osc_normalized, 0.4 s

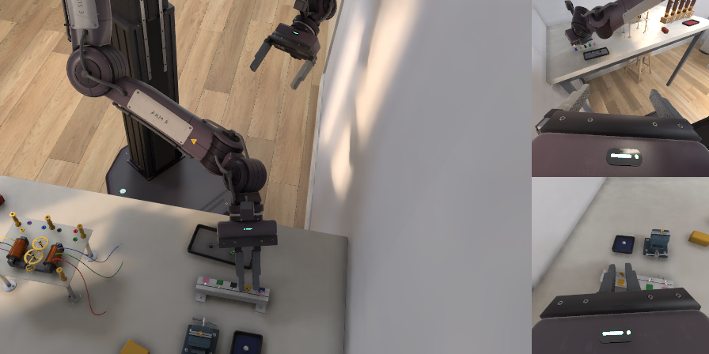R 656 -352 56, 62 -53 -58, -65 -76 0, 17. L 353 41 159, 14 -87 -47, -99 -9 -13, 110. Camera 879 -677 888, -35 51 -78, 73 67 11

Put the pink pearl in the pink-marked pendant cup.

[0.107, 0.071, 0.015, 0.000, 0.000, 0.000, 0.69, 0.000, 0.000, 0.000, 0.000, 0.000, 0.000, -1.00]
